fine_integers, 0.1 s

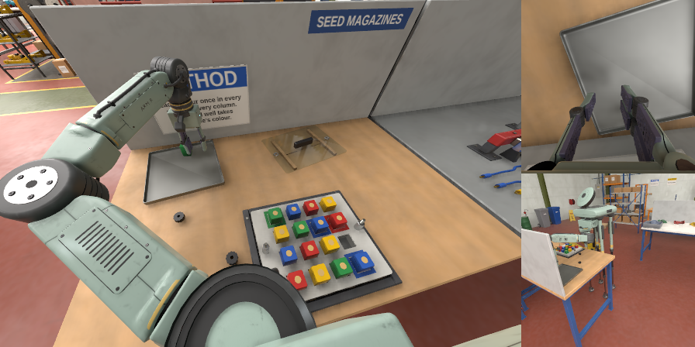R 776 108 94, -1 0 -100, 13 99 -1, 41. Base. Camera 233 -17 497, 66 -14 -74, -21 -98 0
77574,10849,9405,-2072,-31251,74,4136,0,0,0

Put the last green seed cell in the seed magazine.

81835,14026,9305,-2352,-31330,-42,4137,-19,26,3
